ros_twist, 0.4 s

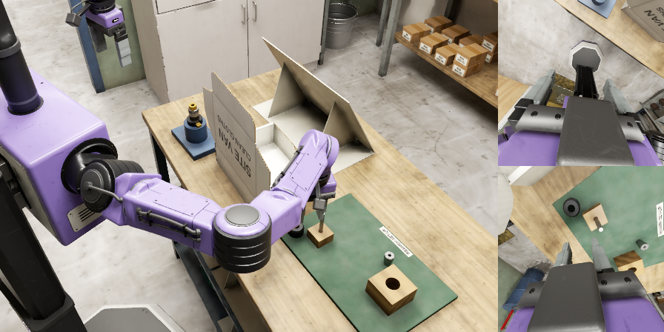R 442 -446 142, -2 0 -100, 82 -58 -1, 39. L 335 126 407, 0 0 -100, 0 -100 0, 94. Base. Camera -208 -878 1056, 51 50 -70, 69 -73 -2

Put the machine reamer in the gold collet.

right_twist: {linear: {x: 0.060, y: -0.012, z: -0.005}, angular: {x: 0.00, y: 0.00, z: 0.00}}
right_gripper: {position: 0.039}
left_twist: {linear: {x: 0.000, y: 0.000, z: 0.000}, angular: {x: 0.00, y: 0.00, z: 0.00}}
left_gripper: {position: 0.094}
cmd_vel: {linear: {x: 0.000, y: 0.000}, angular: {z: 0.000}}
